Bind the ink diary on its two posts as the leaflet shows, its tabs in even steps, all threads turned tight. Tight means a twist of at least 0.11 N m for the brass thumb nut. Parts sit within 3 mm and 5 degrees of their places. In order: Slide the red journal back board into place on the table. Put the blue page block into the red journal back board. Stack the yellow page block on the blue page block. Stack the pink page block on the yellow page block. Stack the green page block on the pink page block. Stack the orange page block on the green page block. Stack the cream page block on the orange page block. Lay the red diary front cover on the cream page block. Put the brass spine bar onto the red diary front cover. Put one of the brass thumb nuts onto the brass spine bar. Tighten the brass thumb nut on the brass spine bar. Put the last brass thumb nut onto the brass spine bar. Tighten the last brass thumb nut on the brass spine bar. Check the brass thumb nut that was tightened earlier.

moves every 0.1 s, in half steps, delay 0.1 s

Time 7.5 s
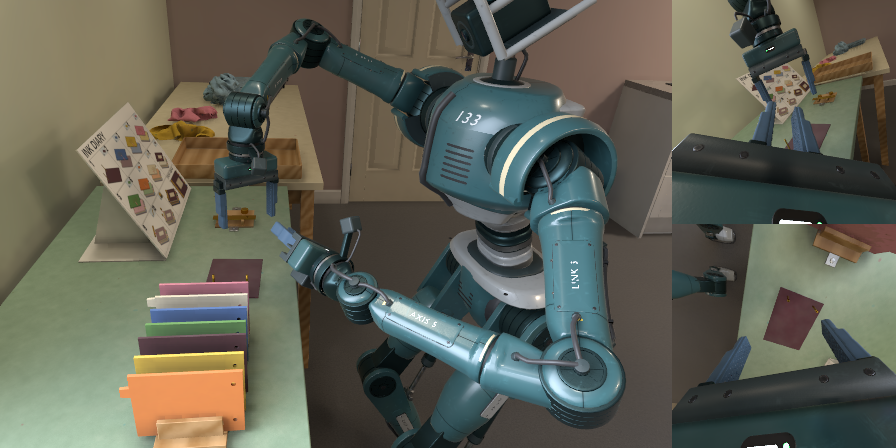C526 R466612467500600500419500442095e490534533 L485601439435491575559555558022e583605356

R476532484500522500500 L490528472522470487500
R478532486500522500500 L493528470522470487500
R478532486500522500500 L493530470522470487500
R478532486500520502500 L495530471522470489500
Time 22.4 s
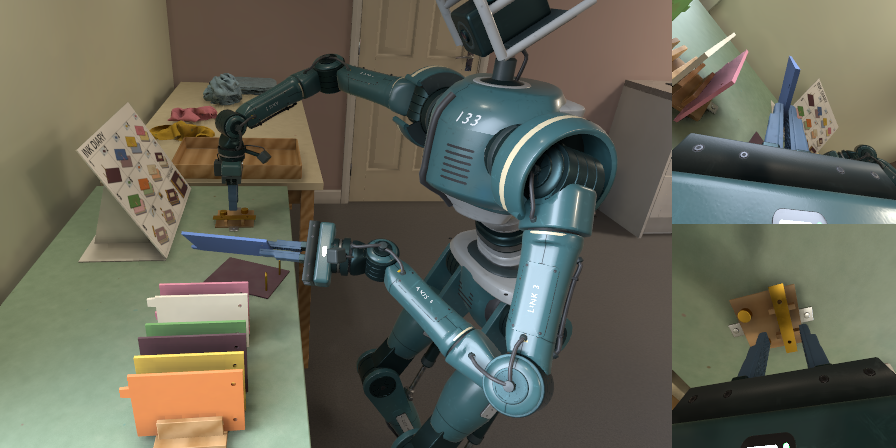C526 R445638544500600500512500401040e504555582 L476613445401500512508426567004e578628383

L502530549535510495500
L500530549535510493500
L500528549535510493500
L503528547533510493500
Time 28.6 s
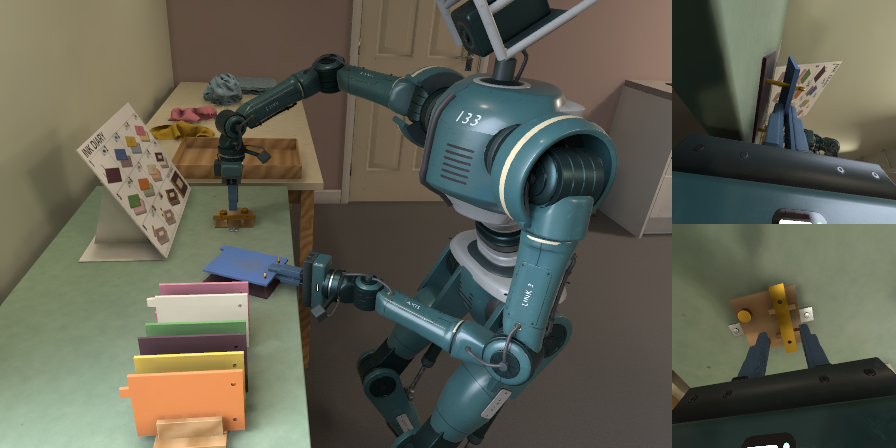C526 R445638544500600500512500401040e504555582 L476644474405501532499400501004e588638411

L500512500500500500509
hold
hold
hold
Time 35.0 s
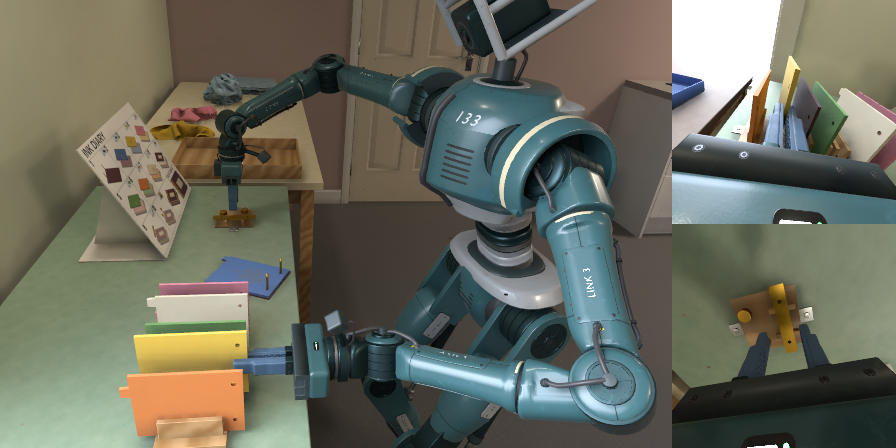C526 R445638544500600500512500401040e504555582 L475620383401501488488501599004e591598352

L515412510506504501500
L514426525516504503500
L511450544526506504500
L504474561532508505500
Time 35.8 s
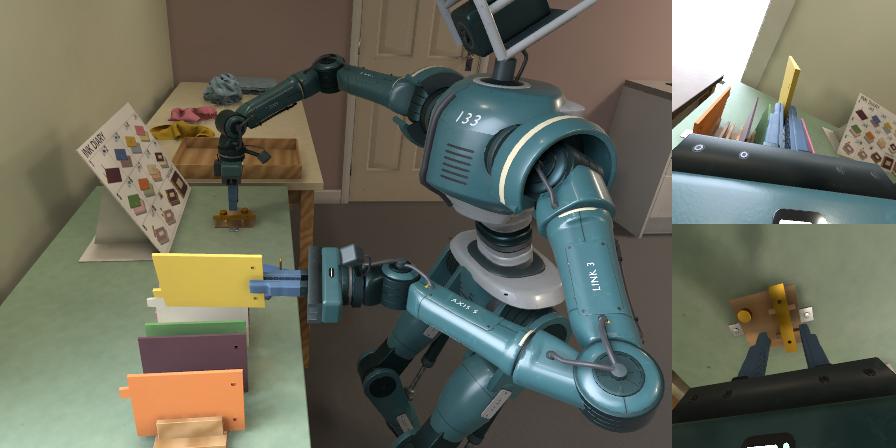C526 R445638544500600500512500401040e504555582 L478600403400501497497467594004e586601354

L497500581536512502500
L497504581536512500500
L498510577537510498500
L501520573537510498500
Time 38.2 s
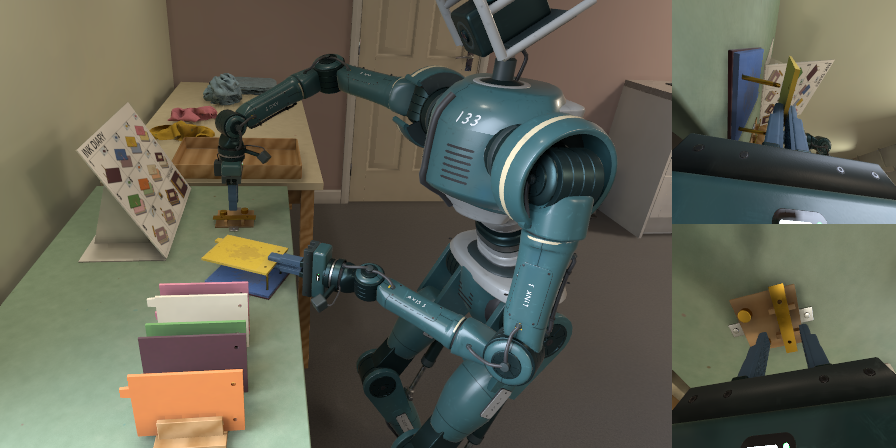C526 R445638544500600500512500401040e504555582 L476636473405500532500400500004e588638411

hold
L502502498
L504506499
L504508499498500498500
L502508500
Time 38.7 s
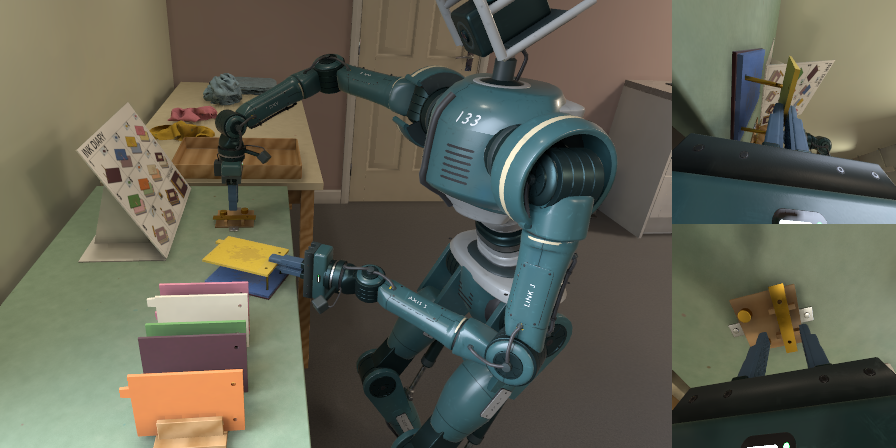C526 R445638544500600500512500401040e504555582 L477637473405500532500400500004e588638411

L500508500e497498493
L500510500e497498493
L500510500
L500510500
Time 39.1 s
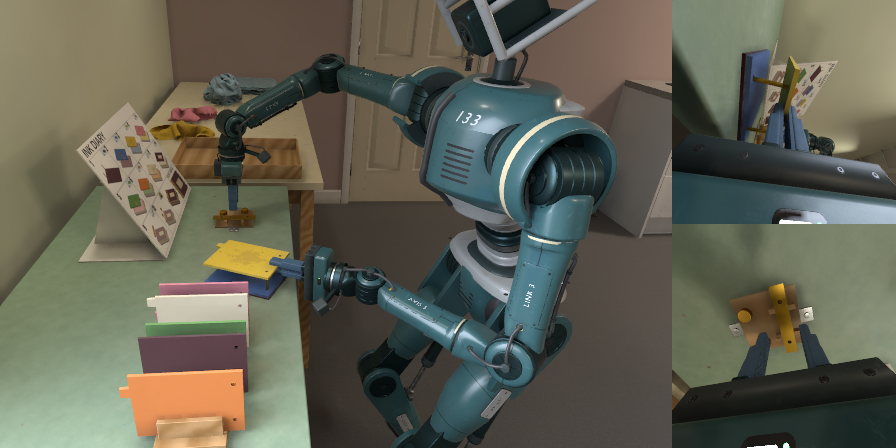C526 R445638544500600500512500401040e504555582 L477638473405501532499400501004e588638410

L500514500
L498510500
L500508500
L500510500e495500493
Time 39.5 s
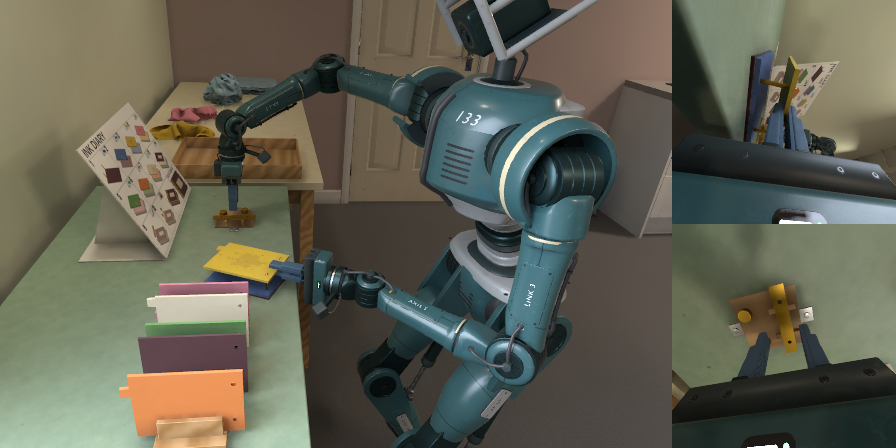C526 R445638544500600500512500401040e504555582 L477640473405501532499400500004e589638411

hold
hold
hold
L500506498
L503504496
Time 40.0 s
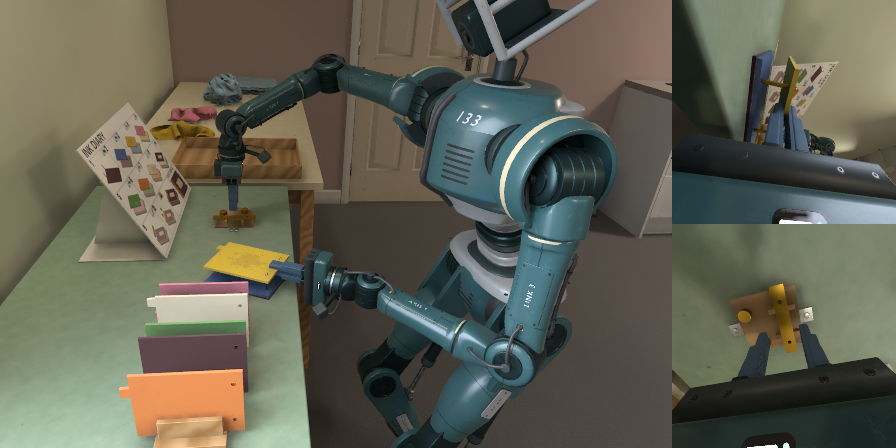C526 R445638544500600500512500401040e504555582 L477640473405500532500400500004e588638410

hold
L504502499
L502496502
L499498504
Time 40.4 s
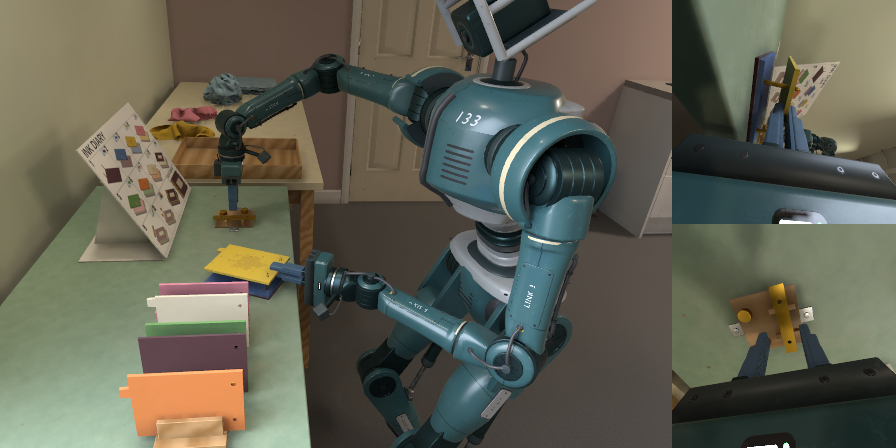C526 R445638544500600500512500401040e504555582 L478641473405501532499400501004e588638409

L497498504
L497500504
L496500501
L496500499
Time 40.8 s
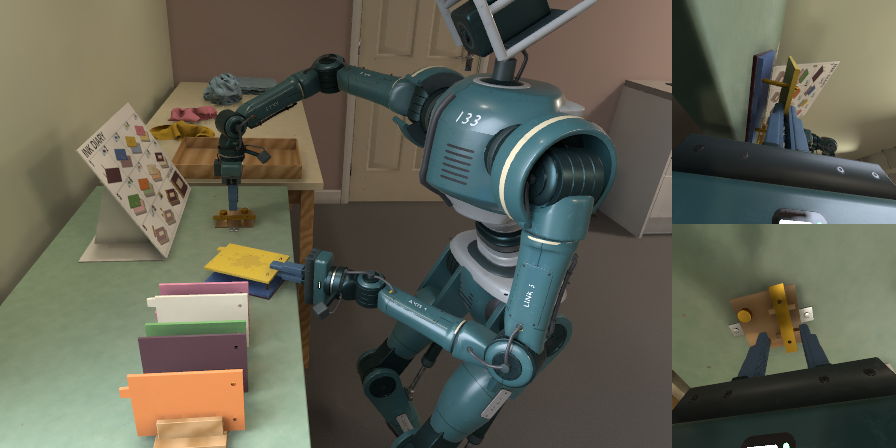C526 R445638544500600500512500401040e504555582 L477641473405501532499400501004e588638410

L496498497
L497500495
L499500496
L503500496
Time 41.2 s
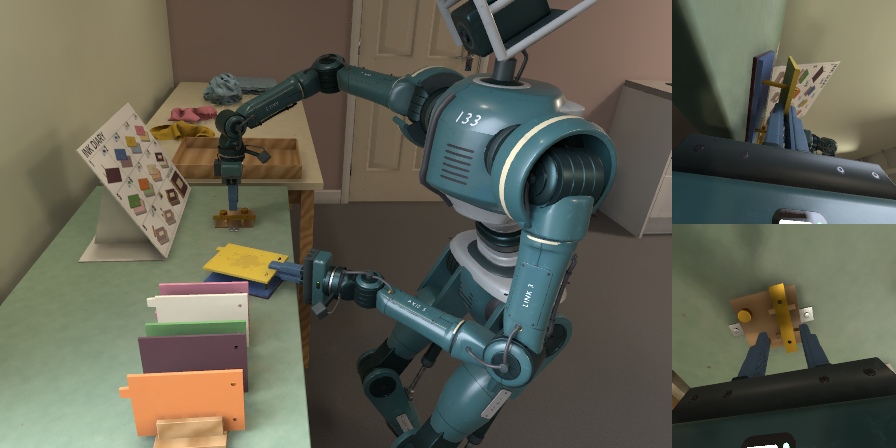C526 R445638544500600500512500401040e504555582 L477641473405501532499400501004e587638409

hold
L502500502
L502502502
L502504502
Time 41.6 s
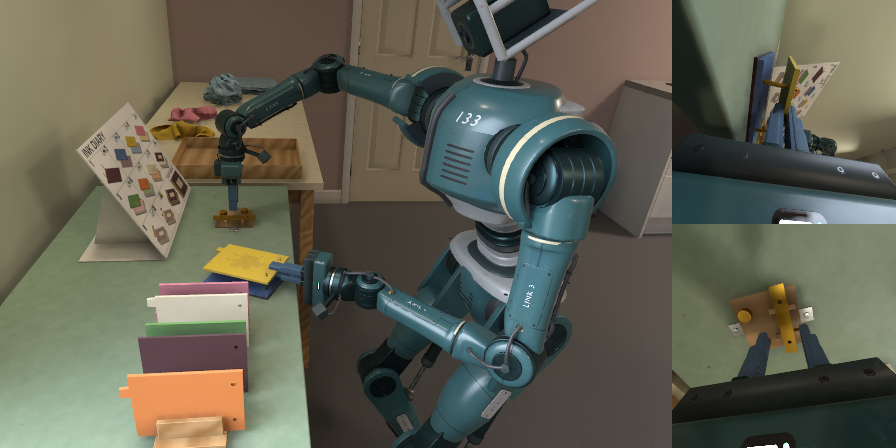C526 R445638544500600500512500401040e504555582 L477641473405501532499400501004e588638410

hold
hold
L500500500
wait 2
L500506500
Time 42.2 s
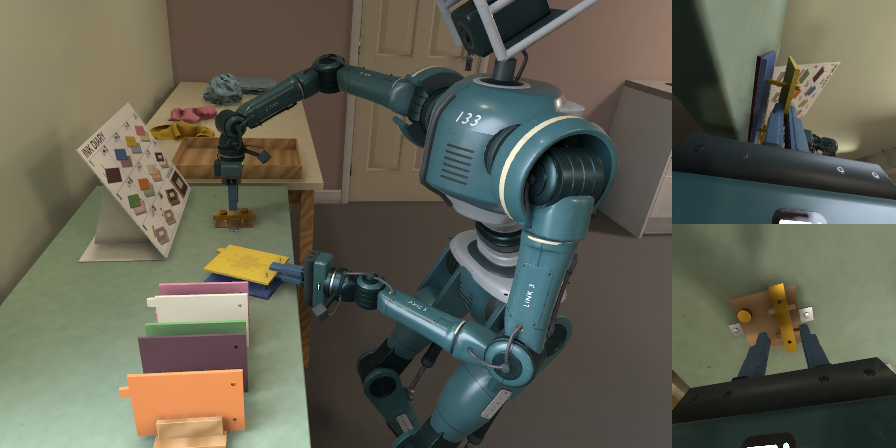C526 R445638544500600500512500401040e504555582 L477642473405501532499400501004e588638410

L500512500
L500514500
L500512500500500500510
L500506500500500500509
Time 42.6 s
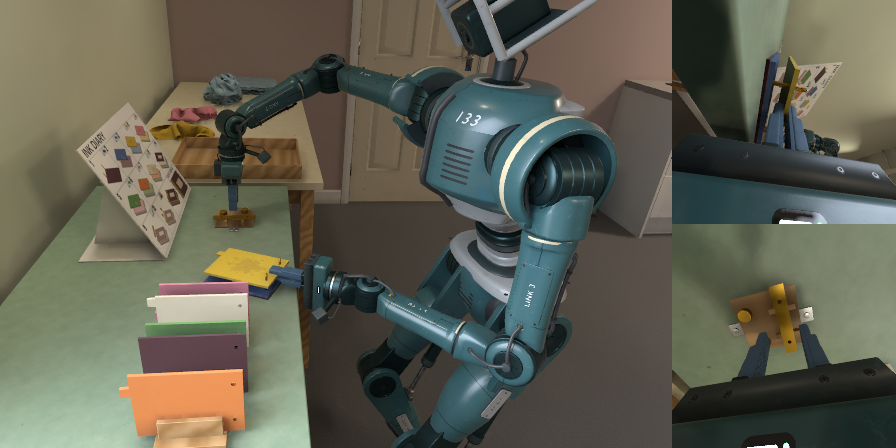C526 R445638544500600500512500401040e504555582 L477644473405501532499400501010e589638411

hold
hold
L502500500
L506500499
L513500496e503498482
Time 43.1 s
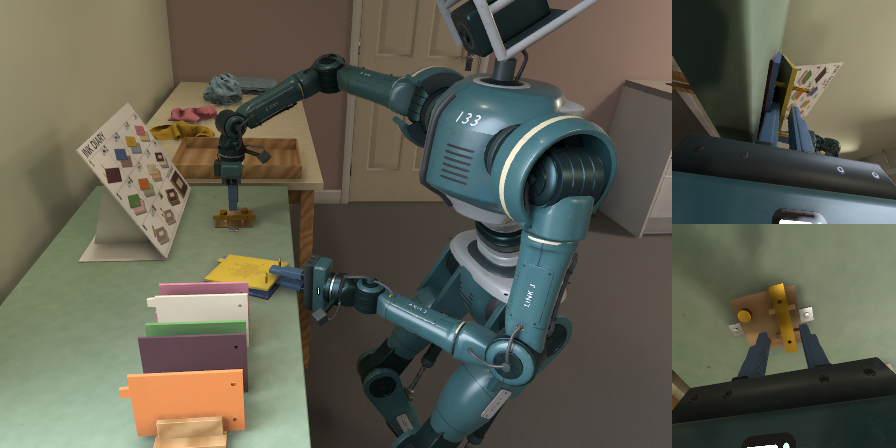C526 R445638544500600500512500401040e504555582 L477644473405501532499400501013e589638411

L524496492498500502500
L529492484493498503509
L529484484483496505500
L521474483474492508500
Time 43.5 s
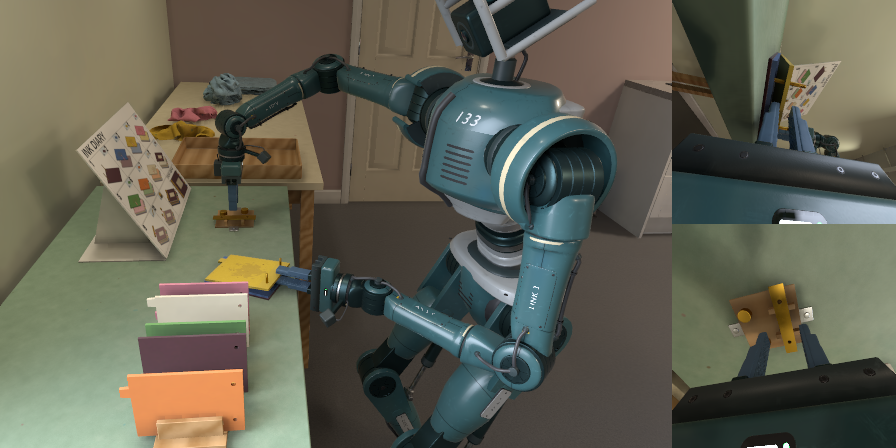C526 R445638544500600500512500401040e504555582 L482644471405501531500400503019e592638407

L515468482468490509500
L511468480466490509500
L506474475466490509500
L501480470464490508500
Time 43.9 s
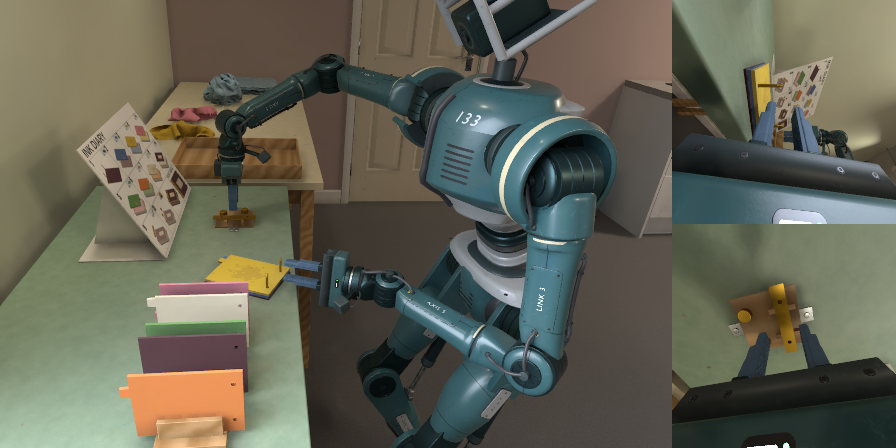C526 R445638544500600500512500401040e504555582 L486637466403501524506404528022e594637403

L498488463464490508500
L494496459464490508500
L493500456465488507500
L493500456465488507500
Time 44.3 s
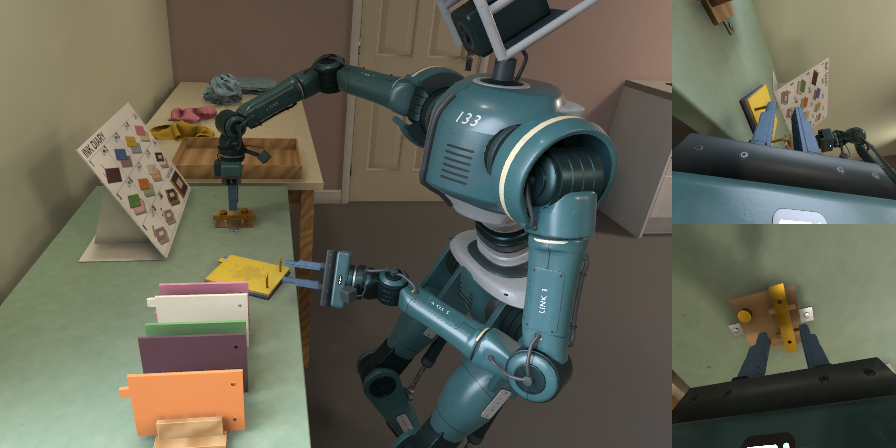C526 R445638544500600500512500401040e504555582 L485635458401501517508416554022e594636398

L493500454463490504500
L493500456463490504500
L493500456463490504500
L495502457465490503500
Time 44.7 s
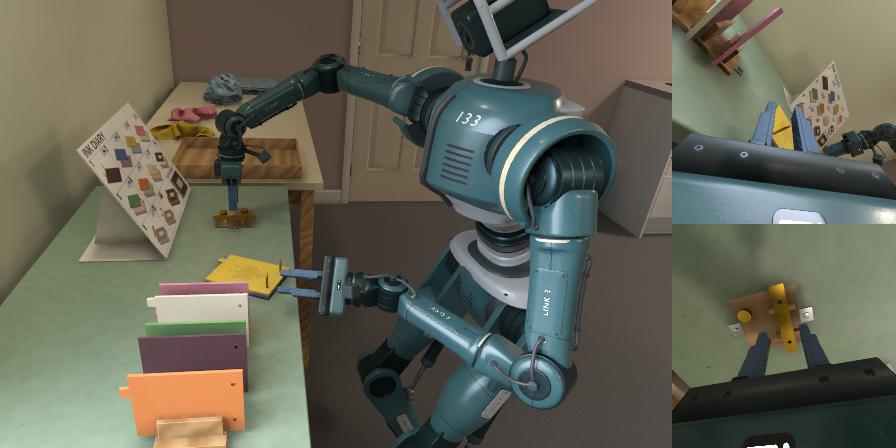C526 R445638544500600500512500401040e504555582 L483634449400501509506434575022e593634393

L495500457465490503500e492490474
L492500458463488502500e492490476
L492500460464488500500
L492502462464490498500
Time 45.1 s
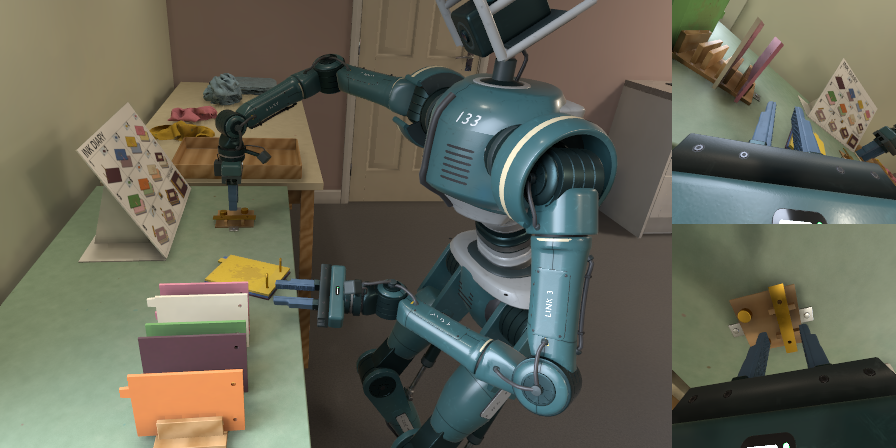C526 R445638544500600500512500401040e504555582 L482634439400500501501457590022e592632388

L489500468464490498500
L486500471464490498500
L488500476466490499500
L489500478468490497500
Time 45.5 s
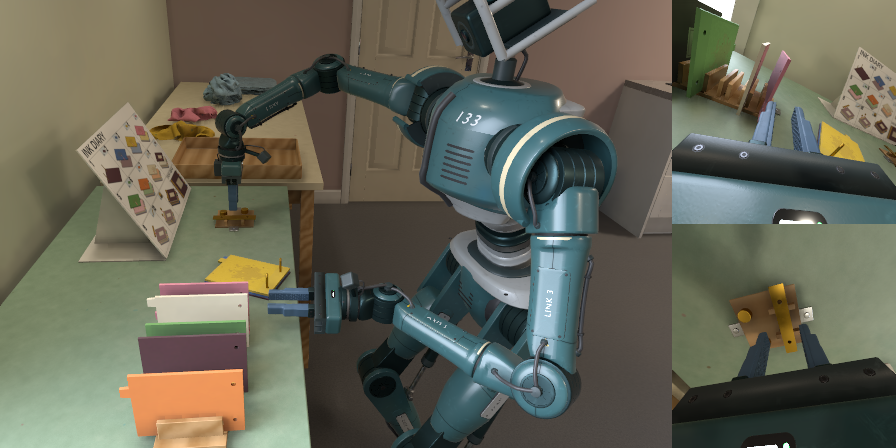C526 R445638544500600500512500401040e504555582 L480635432400500493493483598022e589631386

L492500485476492498500
L493500491484496499500
L497500495
hold
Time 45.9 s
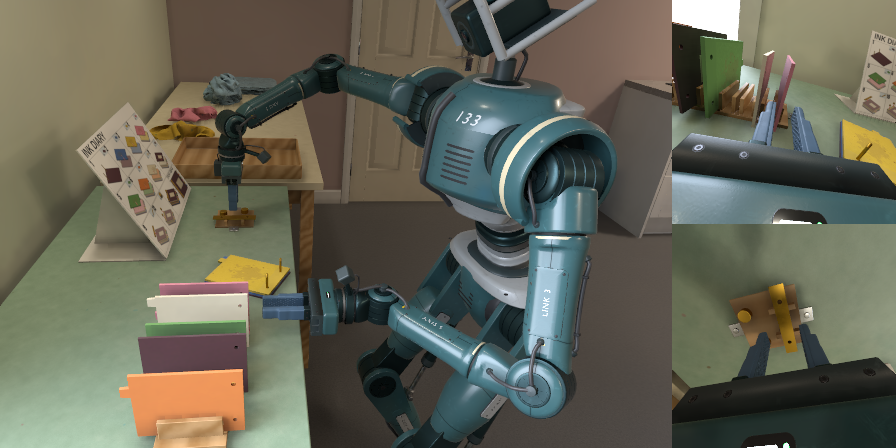C526 R445638544500600500512500401040e504555582 L478634429401500489489499599022e588631386

hold
L488500498500498498500
L474502496498498498500
L462500494
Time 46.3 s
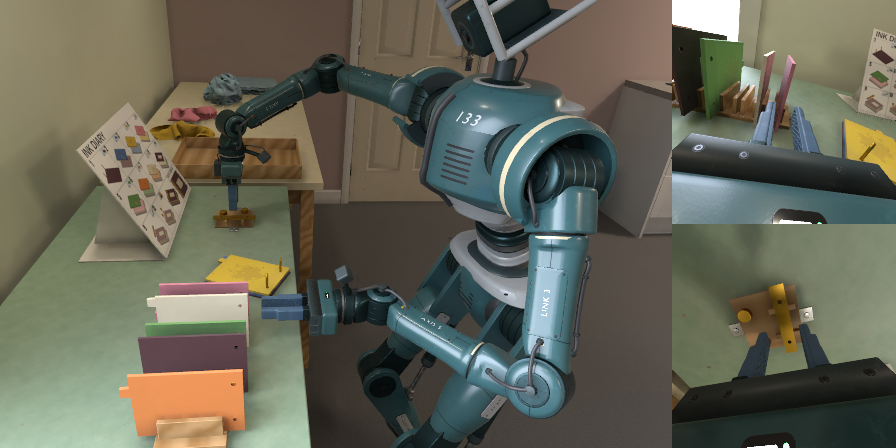C526 R445638544500600500512500401040e504555582 L476634429401500488488500599022e586631387

L459502493498500500500
L464500494
L474500498
hold
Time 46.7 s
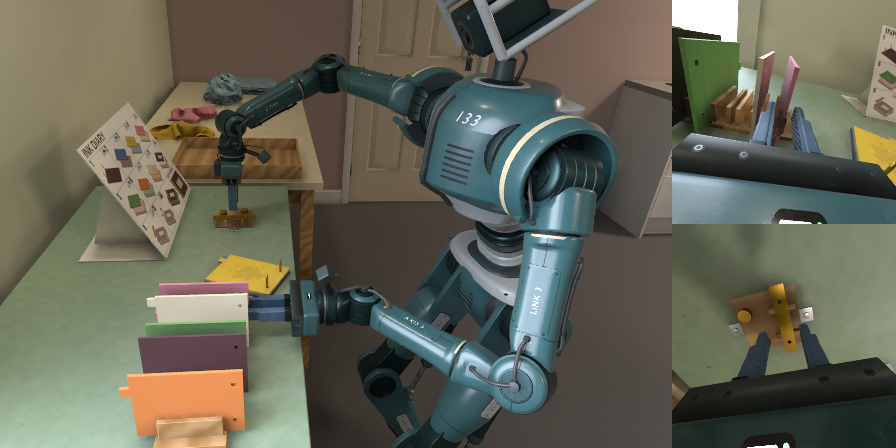C526 R445638544500600500512500401040e504555582 L468635428401500488488501599022e580631388

hold
L500500500
L500500500500500498478
hold
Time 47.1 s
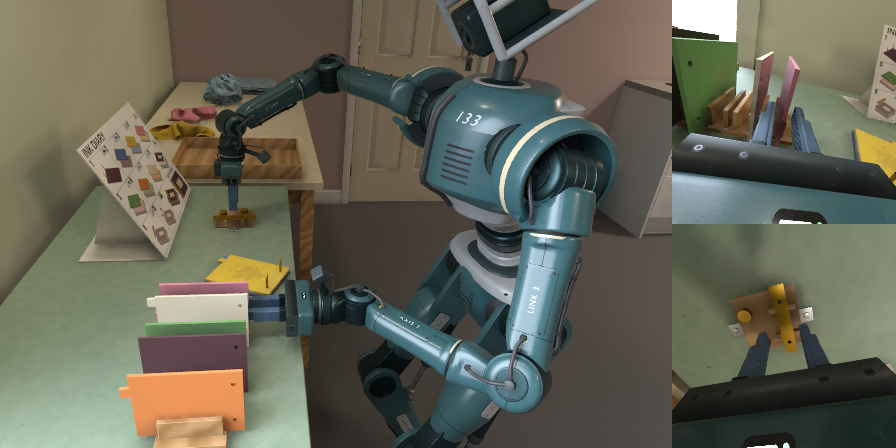C526 R445638544500600500512500401040e504555582 L467635428401501488488501599022e580631388

hold
hold
hold
hold
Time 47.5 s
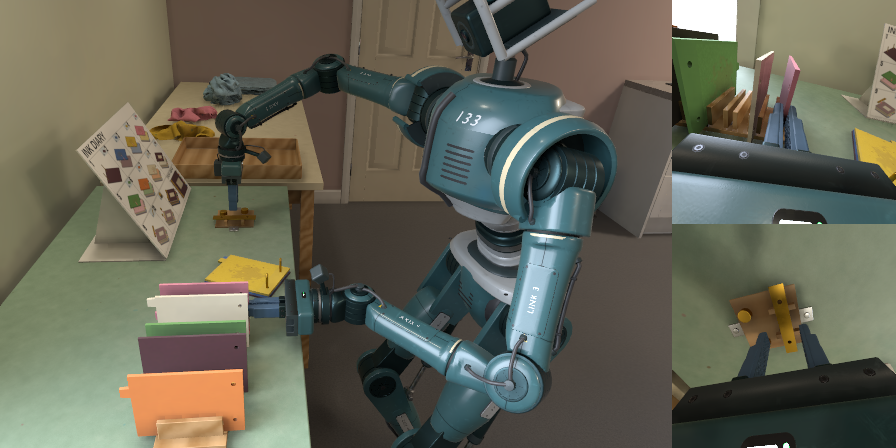C526 R445638544500600500512500401040e504555582 L467635428401501488488501599005e580631388

Le492492489
Le478484474
Le471478467
L500502502e469474469
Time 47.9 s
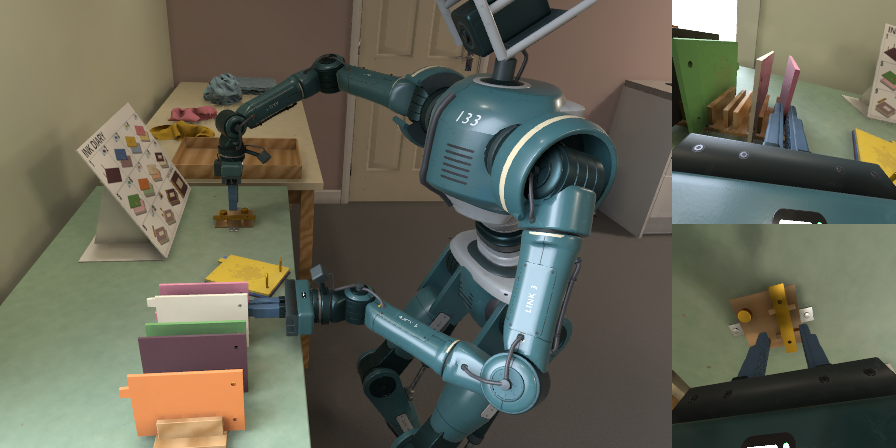C526 R445638544500600500512500401040e504555582 L467635427401501488488501599004e576628384

L500500502e468474471
L502490500500502500500e479480478
L504474501e492488485
L508446501
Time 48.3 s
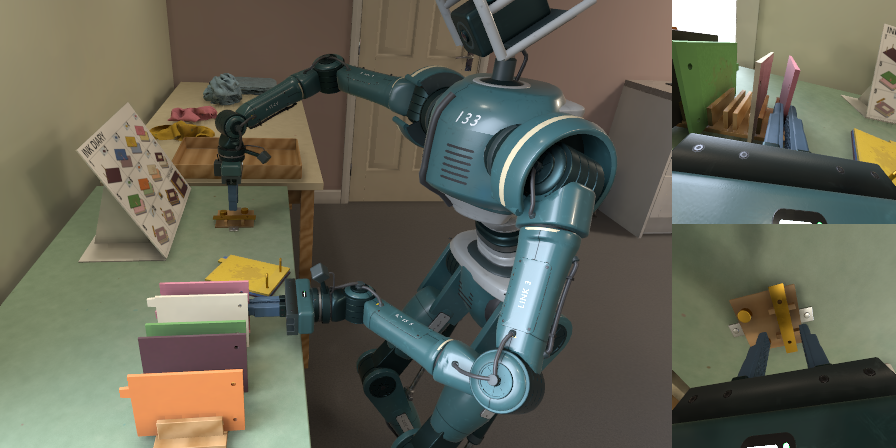C526 R445638544500600500512500401040e504555582 L468633427401502488488501599004e572624380

L510422500
L512410500
L514408502502500502500
L515418506508502503500
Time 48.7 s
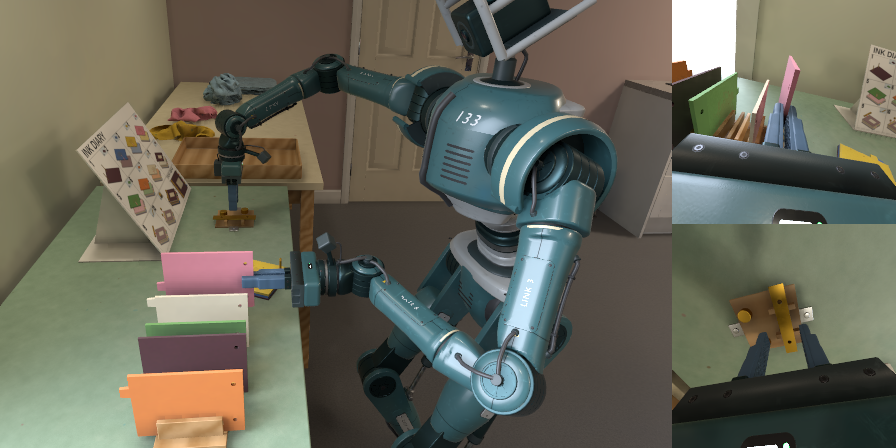C526 R445638544500600500512500401040e504555582 L470614428401501488488501599004e570621376

L515432510516504503500
L513456520526506504500
L509478532532508503500
L506498539536510504500
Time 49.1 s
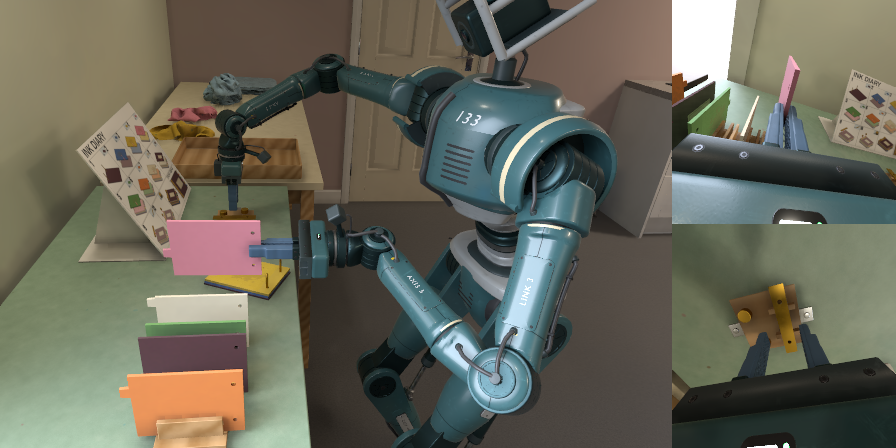C526 R445638544500600500512500401040e504555582 L473604432400501493493483598004e569621377

L504510539536510504500
L502520537536510502500
L502524537536510500500
L503526535534510501500
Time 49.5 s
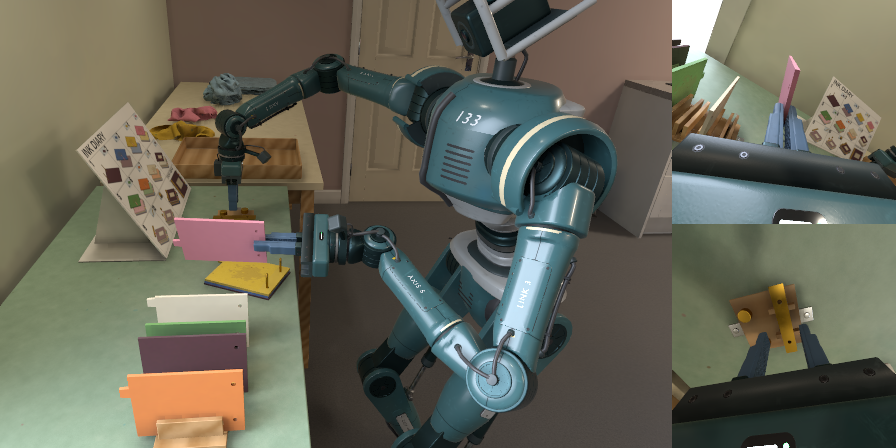C526 R445638544500600500512500401040e504555582 L474608441400501500500457590004e571626383

L503526535535510499500
L503526535536510500500
L503524535537510498500
L505524535535510497500e513514522
